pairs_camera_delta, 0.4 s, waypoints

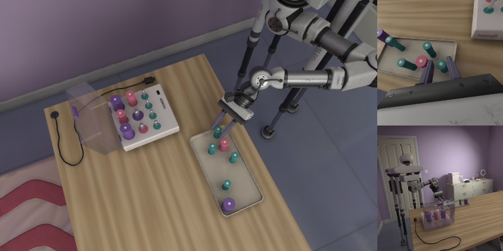R 105 15 967, -54 74 40, -69 -66 30, 32. Base. Camera 959, 0 -40 -92

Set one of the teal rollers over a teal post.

position x=+0 y=+4 z=+10 rotation rx=-0.1 ry=+0.0 rz=+0.2 | base forward=+0 left=+0 turn_left=+0.0
